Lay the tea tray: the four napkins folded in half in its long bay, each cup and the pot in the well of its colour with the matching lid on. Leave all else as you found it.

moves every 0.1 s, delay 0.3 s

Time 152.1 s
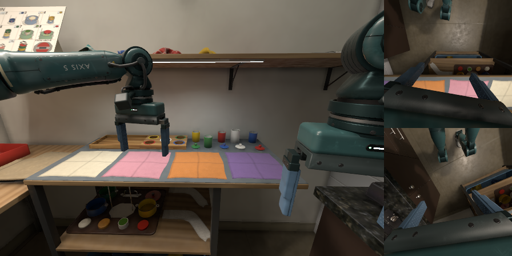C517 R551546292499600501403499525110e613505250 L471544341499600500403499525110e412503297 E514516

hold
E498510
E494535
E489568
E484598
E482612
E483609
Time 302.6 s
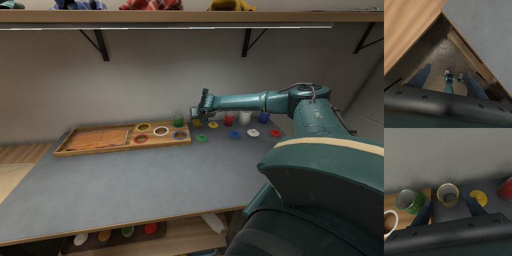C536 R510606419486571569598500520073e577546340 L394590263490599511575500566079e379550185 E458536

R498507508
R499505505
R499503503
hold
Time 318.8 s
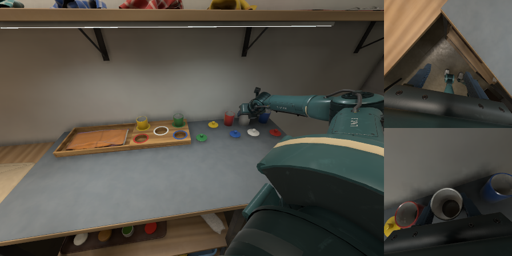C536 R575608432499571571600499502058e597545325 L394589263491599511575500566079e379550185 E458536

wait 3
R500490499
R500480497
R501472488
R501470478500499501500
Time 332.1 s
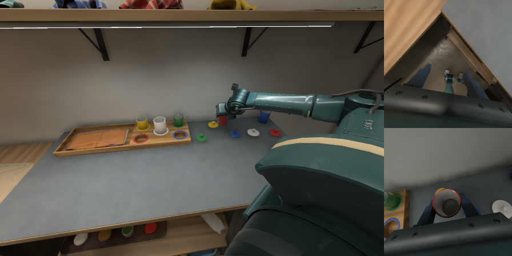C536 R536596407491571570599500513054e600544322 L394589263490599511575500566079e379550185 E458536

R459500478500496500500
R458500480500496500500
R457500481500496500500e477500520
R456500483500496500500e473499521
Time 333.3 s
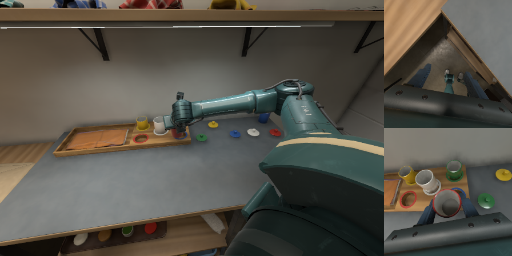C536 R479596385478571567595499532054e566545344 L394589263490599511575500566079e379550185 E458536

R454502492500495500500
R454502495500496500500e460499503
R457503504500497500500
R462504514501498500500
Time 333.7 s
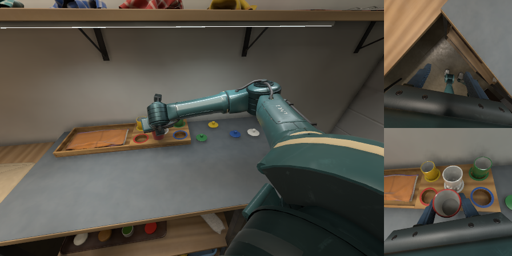C536 R458597382473571565592500538054e548546348 L394589263490599511575500566079e379550185 E458536

R471506519500498500500
R481508518
R491510511
R498512503
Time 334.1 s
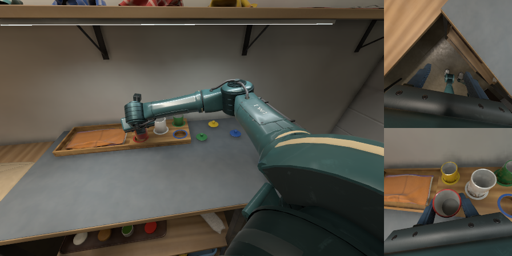C536 R441598386471571564591499541054e532546348 L394588262490599511575500566079e379550185 E458536

R501508500
hold
hold
hold
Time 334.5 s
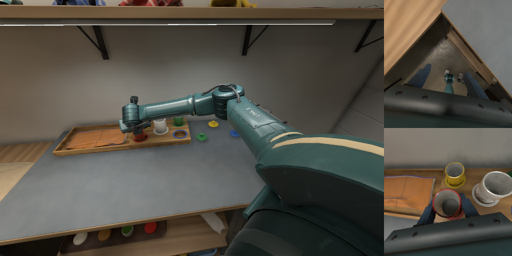C536 R439602389471571564591500542054e529549347 L394588263490599511575500566079e379550185 E458536

R502501501 Le500495498
R503503502
R503504502
R501505501
R500504500
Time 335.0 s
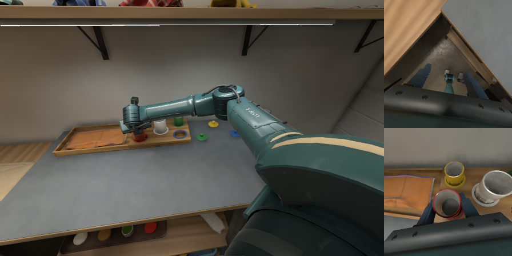C536 R439604389471571564591500541054e529549347 L394589263491599511575500566079e379550185 E458536

R500503499
R500502499
hold
hold
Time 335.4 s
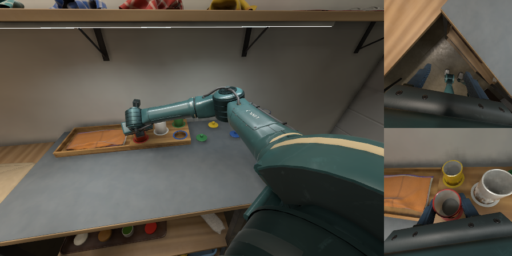C536 R440606390471571564591500541054e529550347 L394589262491599511575500566079e379550185 E458536

hold
R500501500
R500504500
R500505500
R500505500
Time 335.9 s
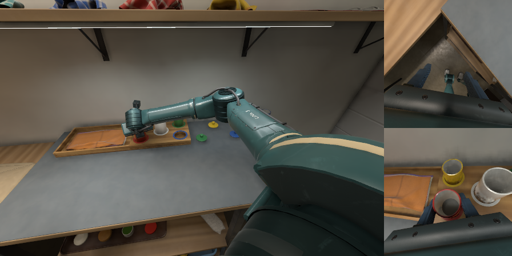C536 R440606390471571564591500542054e529551347 L394589263490599511575500566079e379550185 E458536

R500505500
R500505500
R500505500
R501504500
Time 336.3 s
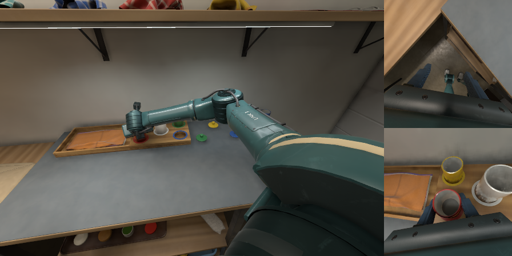C536 R440609390471571564591500542054e529551347 L394589263490599511575500566079e379550185 E458536

R501502500
hold
hold
R500503500500500500516
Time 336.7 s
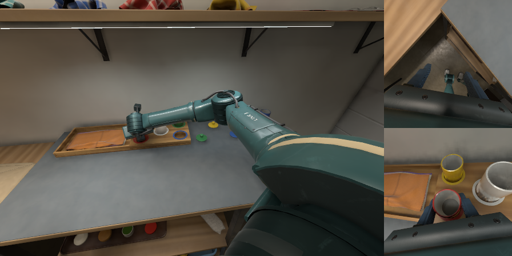C536 R440610390471571564591500541054e529553347 L394589263490599511575500566079e379550185 E458536

hold
hold
hold
hold
hold
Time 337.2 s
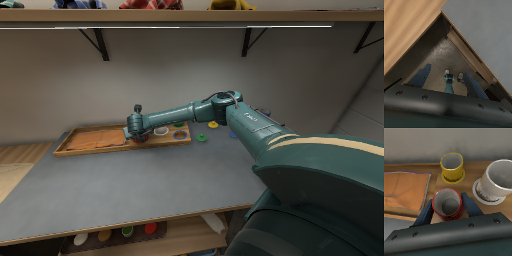C536 R440611390471571564591500541070e529553347 L394589262491599511575500566079e379550185 E458536

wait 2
R504492493
R507483485
R509473478
R513468474e515483503
R522470481500501500500e523481503
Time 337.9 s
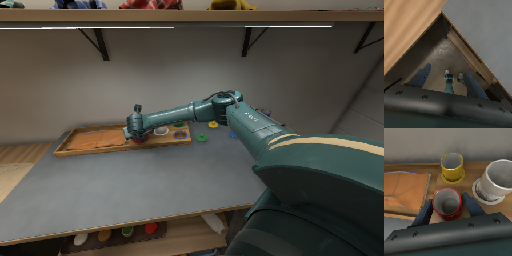C536 R441608387471571564591500542070e531551347 L394589263491599511575500566079e379550185 E458536

R533478493500503500500e530486502
R543488504500505499500
R548493510500506499500
R550496512500507500500
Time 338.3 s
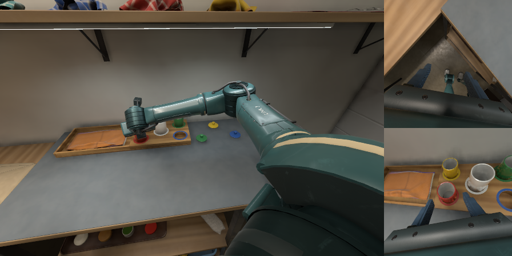C536 R447597379471570565591500541070e538546348 L394590263491599511575500566079e379550185 E458536

R550497513500507500500
R550499513499507500500
R550499512500507500500
R550499512500507499500
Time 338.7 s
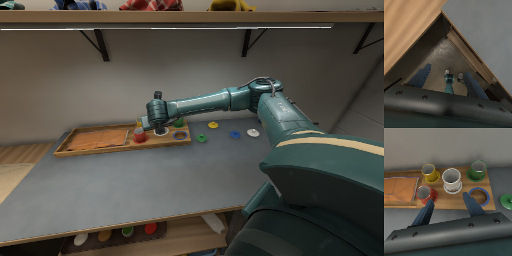C536 R470593383477570567595500532070e560544346 L394590263491599511575500566079e379550185 E458536

R550499513500507499503
R550499513500507500500
R549499513500507500500
R550500513500507500500
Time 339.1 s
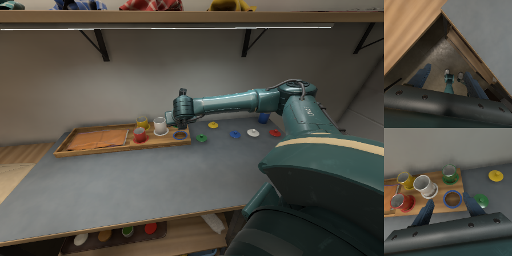C536 R492592388485571569598500522070e577544340 L394590263491599511575500566079e379550185 E458536

R549500513500507500500
R549500514500507500500
R549501514500506500500
R549502515500506500500
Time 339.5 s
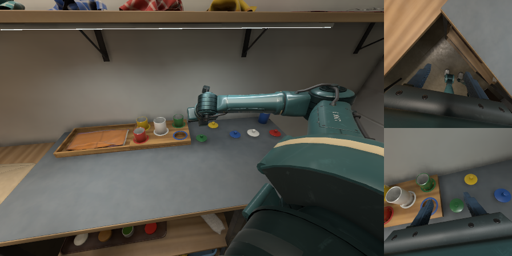C536 R512592394491570570599500513073e588544333 L394590263491599511575500566079e379550185 E458536

R548502515500506500500
R548502516500507500500e515502482
R549503516500507500500e513504484 Le501503501
R548503516500506500500
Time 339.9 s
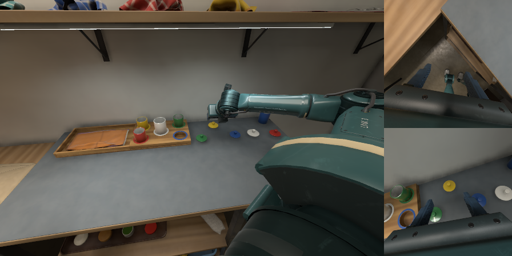C536 R536593401499570571600500502073e601543320 L394590263491599511575500566079e379550185 E458536

R547503516500506500500
R548505517500506499500
R547504518500506499500
R548505517500506500500
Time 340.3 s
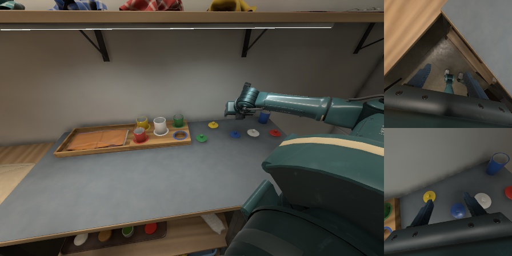C536 R558594408505570571600500492073e606544314 L394590263491599511575500566079e379551185 E458536

R548505517500506500500
R546505518500505500500
R544506518500505500500
R538506515500505500500
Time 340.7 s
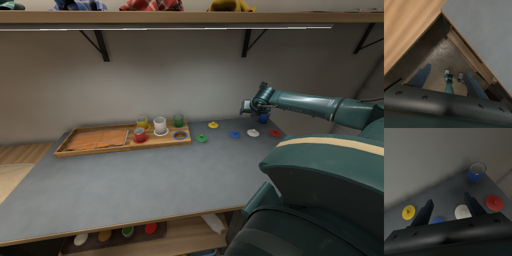C536 R579596416512571570599500483073e607544312 L394590263491599511575500566079e379551185 E458536

R530504512500504500500e495503506
R522503509e496503505
R515502507501502499500e497501504
R508501503e498501502
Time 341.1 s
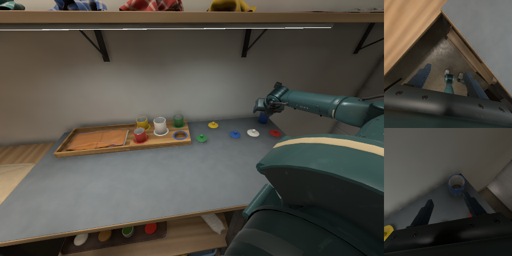C536 R597599423517571569597500476073e606544314 L394590263490599511575500566079e379551185 E458536

hold
hold
hold
R500504503
